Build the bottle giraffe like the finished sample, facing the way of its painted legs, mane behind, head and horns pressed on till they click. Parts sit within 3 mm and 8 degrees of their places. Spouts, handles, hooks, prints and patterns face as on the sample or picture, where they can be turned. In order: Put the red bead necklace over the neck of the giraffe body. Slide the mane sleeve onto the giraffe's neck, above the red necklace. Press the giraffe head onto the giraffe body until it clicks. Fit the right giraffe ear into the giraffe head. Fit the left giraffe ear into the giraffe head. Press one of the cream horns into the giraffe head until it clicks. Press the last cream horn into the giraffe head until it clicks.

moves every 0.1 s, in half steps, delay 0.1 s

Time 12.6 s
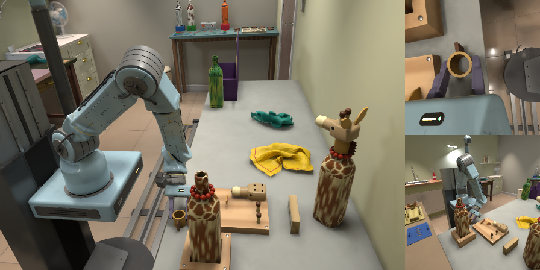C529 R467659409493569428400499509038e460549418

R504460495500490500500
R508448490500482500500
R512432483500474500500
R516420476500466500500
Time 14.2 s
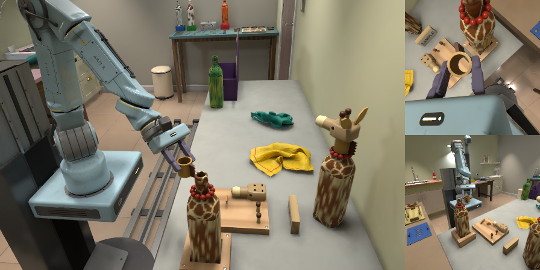C529 R479602393554569452434499425038e400512447

R522432471500462500500
R523442470500462500500
R523454468500462500500
R523466468500464500500
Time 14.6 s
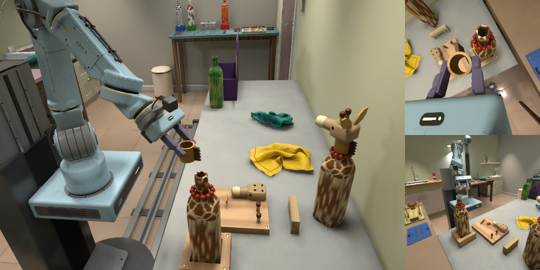C529 R484588387565569469458499409038e397511449

R524478466501464498500
R521488467501468498500
R517496474500476500500
R512500483500484500500
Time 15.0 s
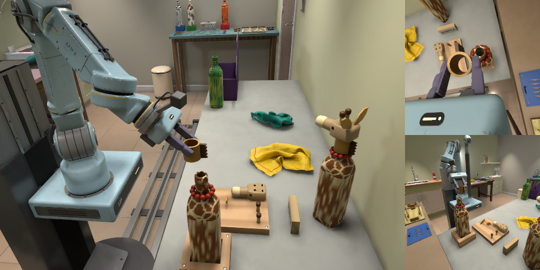C529 R488584379571569486482500402038e400512440

hold
hold
R499500502500500500500
R500500500
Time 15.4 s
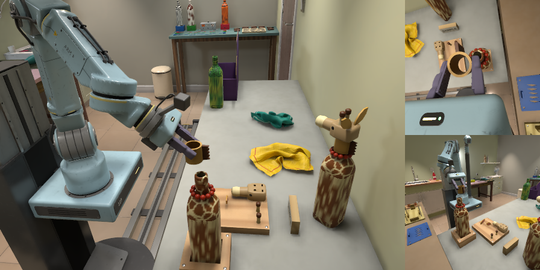C529 R489584378572569490487500401038e401513436

R501500498
R505504491
R509508484500502500500
R514514475
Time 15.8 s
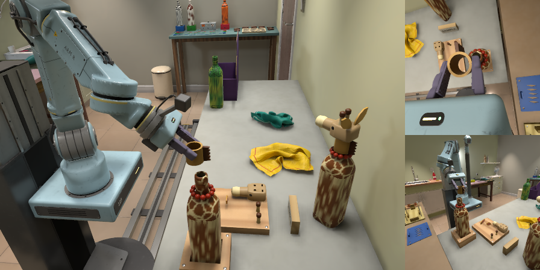C529 R490585376572569490487500401038e402514435

R516516471500502500500e508512463
R512518477
R504514489
R503514499
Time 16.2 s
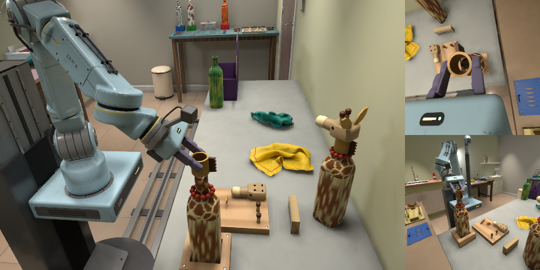C529 R493588371572569489485500401038e403516428

R501514498
hold
R499502502
hold
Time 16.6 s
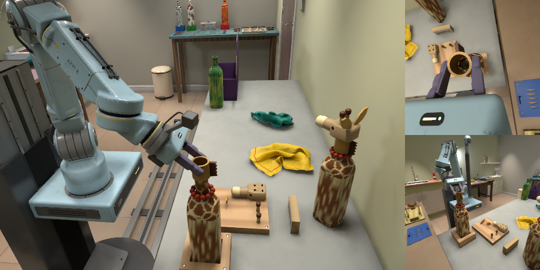C529 R493590371572569489485500401038e404516427

R500500500
R500502500
R500512500
R500526500
R500534500
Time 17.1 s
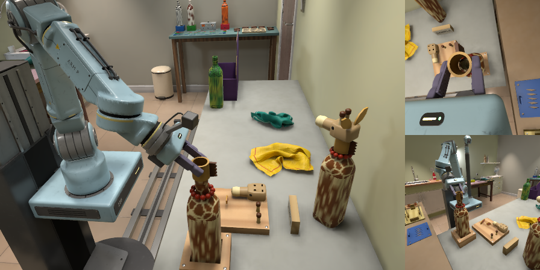C529 R493591371572569489485500401038e404516426

R500536500
R498528499
R500518500500500500510
R500508500
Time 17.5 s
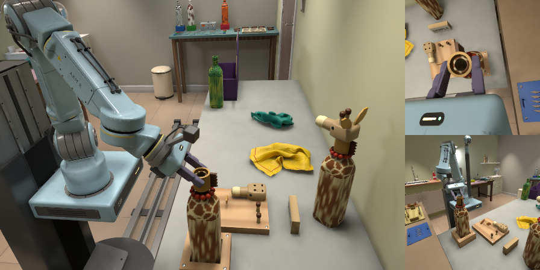C529 R493598371572569489486500401038e405518422

hold
hold
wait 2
R499496496
R500490494
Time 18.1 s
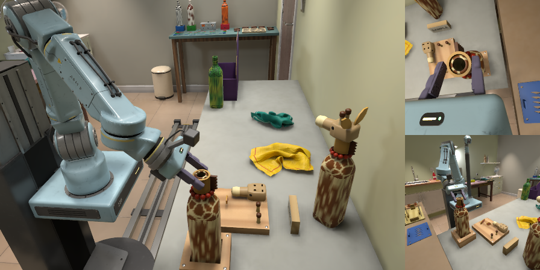C529 R493599371572569489486500401048e405518421

R499474496501500503500
R503458503501500504500
R519460525500500506500
R534476549502500507500
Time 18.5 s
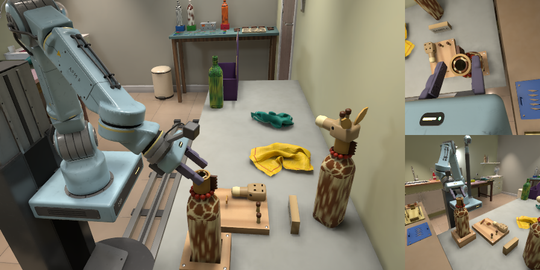C529 R493594371571570490486500401048e405517425

R546508564502500507500
R550538567500500506518
R551552567500498506500
R549554569500498506500
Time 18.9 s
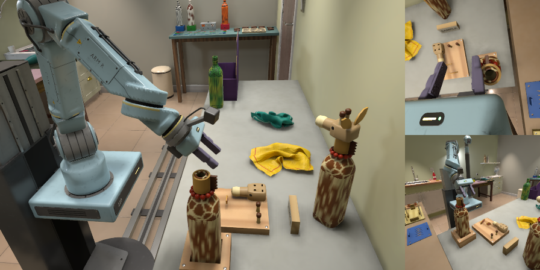C529 R502595383567574490486500401048e410517429

R547556568500500506500
R548560566502500507500
R545562563
R543566562501498504500
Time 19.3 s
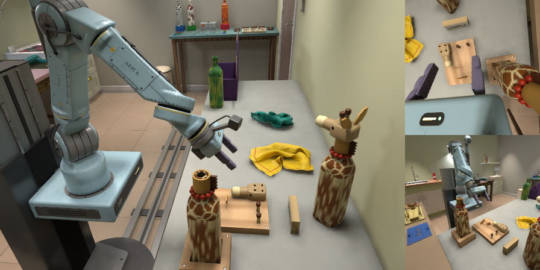C529 R513607397563577491486499401066e420519429

R540570557500498506500
R540574557502500507500
R538576552502500507500
R534578549
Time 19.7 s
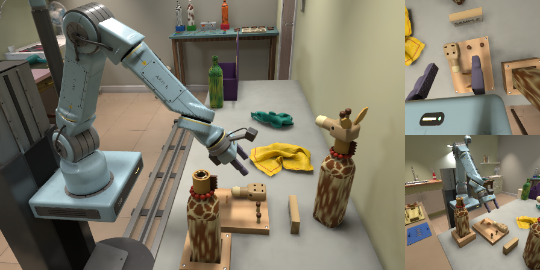C529 R522622410560580492487500401066e434525429

R530576544501500504500
R524570537501500504500
R518550529501498504500
R511530516
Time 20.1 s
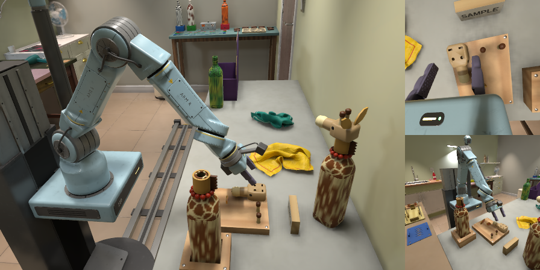C529 R529639420557582492487499401066e448534428

R506514508
hold
hold
hold
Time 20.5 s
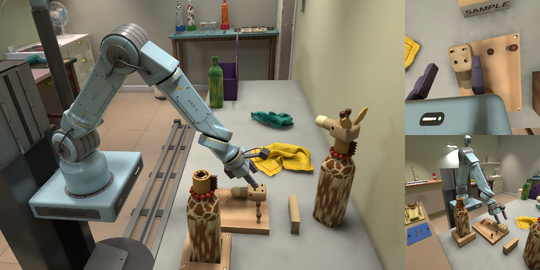C529 R531643422556582493488500401066e451537428

R511514499
R521530499
R521546501
R512548502500502500491e530534478
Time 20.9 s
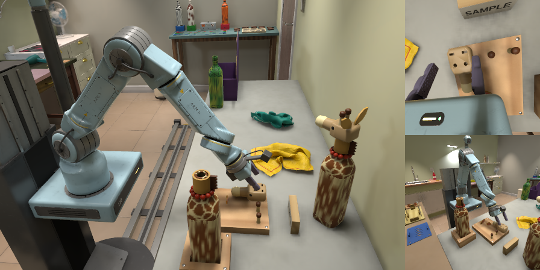C529 R533647422556583493488500401066e454539427

R505538504e522526484
R503526505e512518489
Re504508493
R499502502
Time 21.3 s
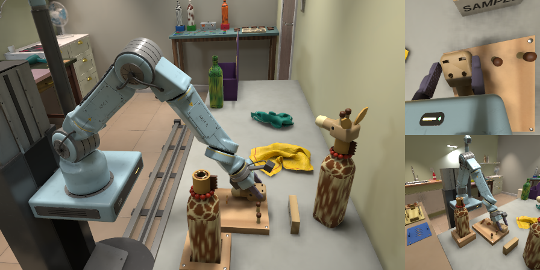C529 R534655423556583492487500401057e459545423

hold
R500502500500500500481
R500500500
hold
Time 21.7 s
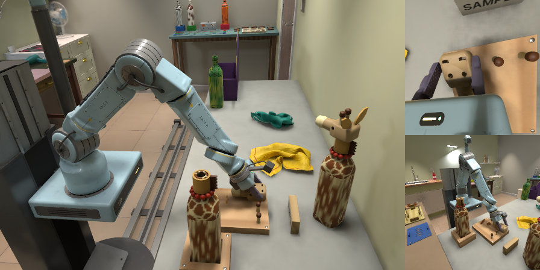C529 R534655423556583492487500401055e459546423

hold
hold
hold
hold
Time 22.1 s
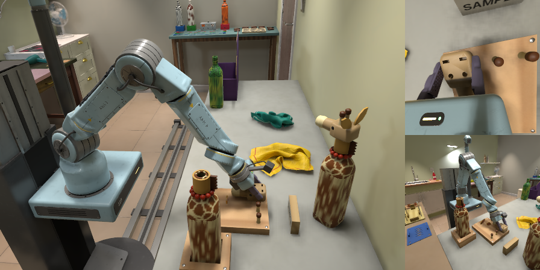C529 R534655423556582492487500401049e459546423

hold
R500494500
R500484500
R500470500
R499460497
R491448489
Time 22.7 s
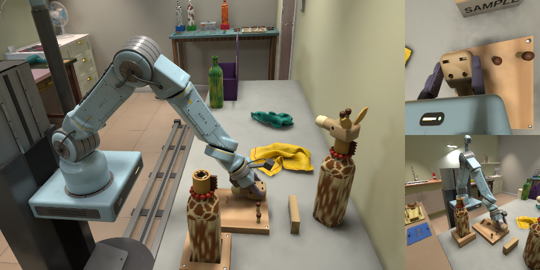C529 R534652423556582492487500401049e458543425

R482436477
R472426463
R465424453
R461420447
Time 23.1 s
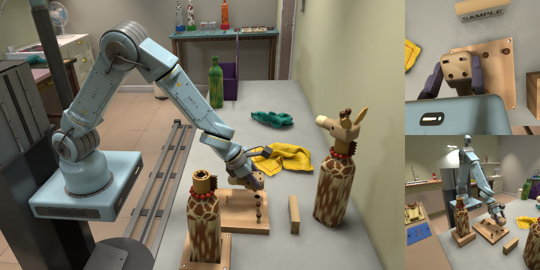C529 R531638418556582492487500401049e450534430

R461422447
R462422448
R462424448e444470509
R461424447
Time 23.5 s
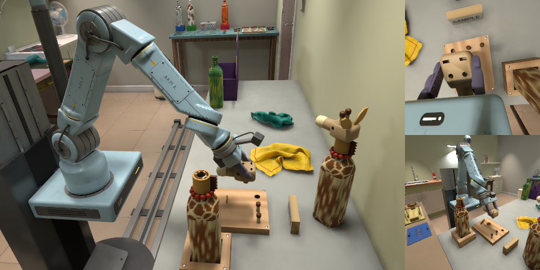C529 R522621407556583492487500401049e437525434

R459422445
R461422447
R462424448
R461422447
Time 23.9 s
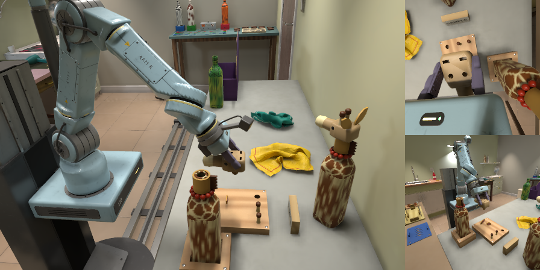C529 R513604395556583492487500401049e425519436

R462424448
R466428451
R468434456
R475450467
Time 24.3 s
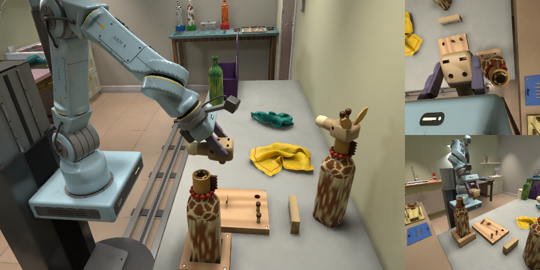C529 R504586383556583492487500401049e416516437

R486468479
R493486489
hold
hold
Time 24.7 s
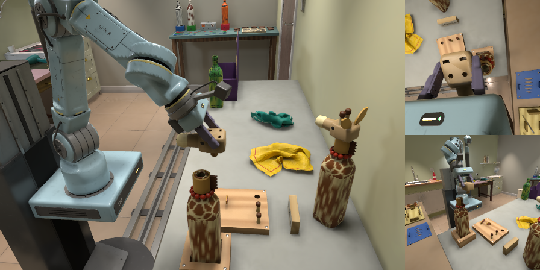C529 R501580379556583492486500401049e414516437

hold
hold
R493504489
R482508477
R472512463
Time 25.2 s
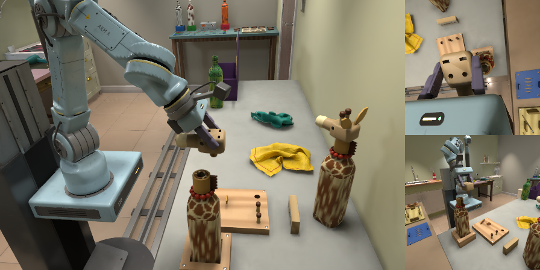C529 R500580378556583492486500401049e415516436

R468514456
R474518464
R485518480
R494516494
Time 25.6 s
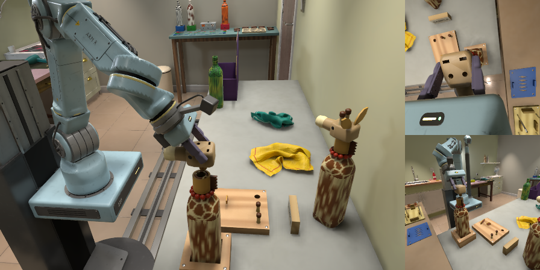C529 R494583370556583493487500401049e414516433

R499514497499500502500
R500508500
hold
hold
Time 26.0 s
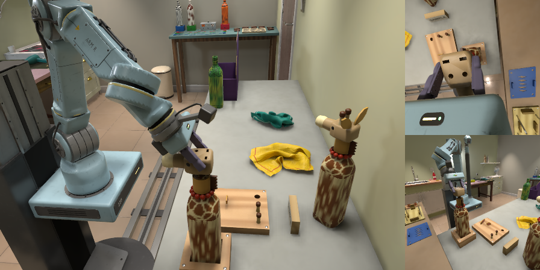C529 R494586369555583492487500401049e415517432

hold
R500510500
R500520500
R500522500
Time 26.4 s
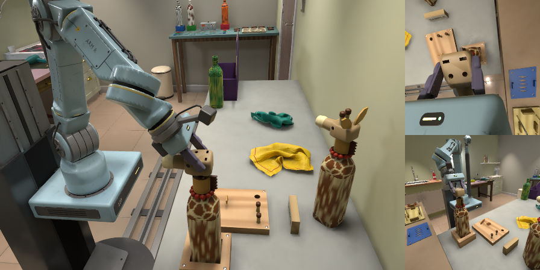C529 R493588369555583492487500401049e415517432

R500518500
R500516500
R500518500500500500500
R500520500
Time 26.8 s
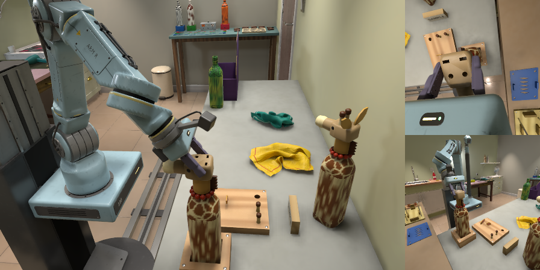C529 R493590369556583492486500401049e416517431

hold
hold
R500524500
R500528500
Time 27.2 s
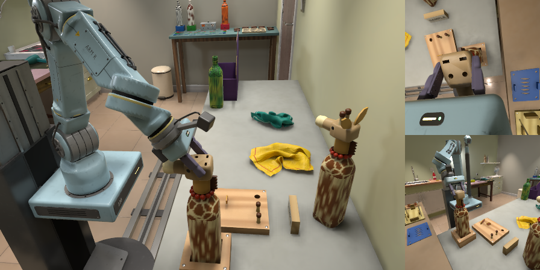C529 R493590369557582493486501401049e415517431

hold
hold
R502514501
R502504501498498506510
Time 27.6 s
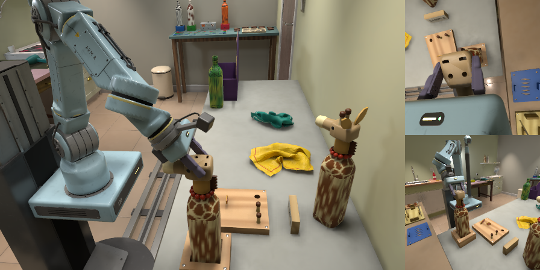C529 R493590370557582492486501401049e415517431

R500500500
hold
hold
hold
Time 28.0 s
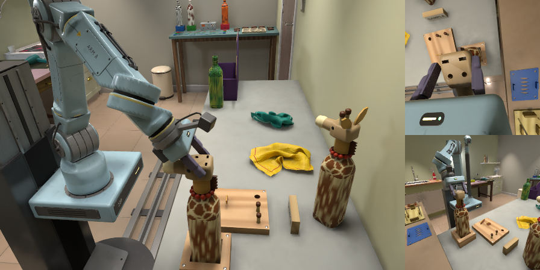C529 R493591369556583492487500401060e416517431

R499498496
R501492492
R501482492500506494500
R501470498498512487500
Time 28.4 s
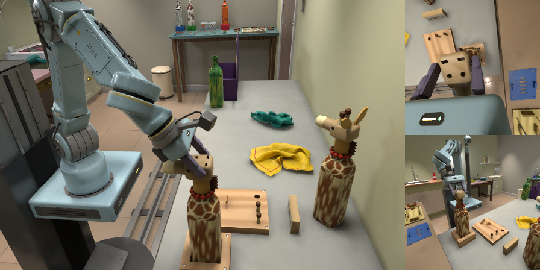C529 R493589368556583492487500401060e416517431

R501458503494518481500
R506454508492522479500
R509458518492524479500
R510464527490524478463
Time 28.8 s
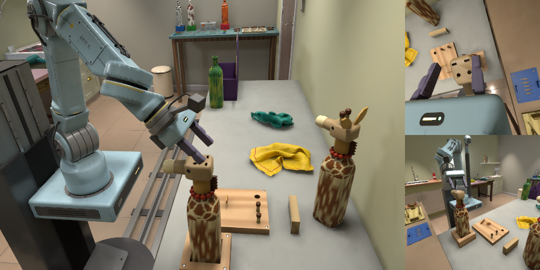C529 R494581369565573480472498404060e411515436

R512478540490526478500
R512490548490528480500
R512502548489528482500
R511508544489526484500
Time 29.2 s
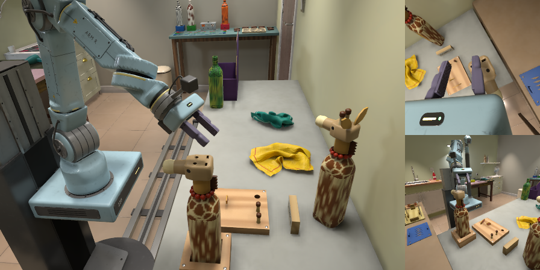C529 R497576378570560461453497412033e404513444

R510520541489528488500
R510532547491530489500
R508550551490532491500
R508560551490534491500
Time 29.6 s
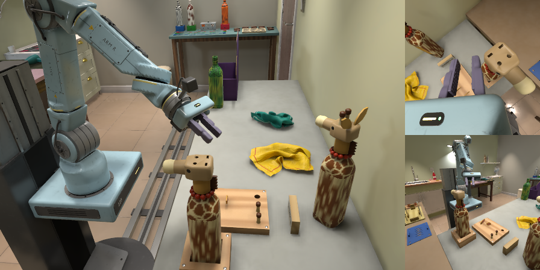C529 R500582388564550442435495424023e404512448

R510572552494534494500
R509578549495534496500e585520509
R506580546496534499500
R506578546500536500500
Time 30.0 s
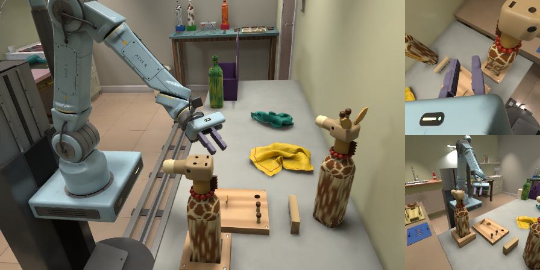C529 R502600401547544424417495445023e423517450

R503578541504536501500
R505576544506534502500
R505576544508534502500
R503574541512534502500
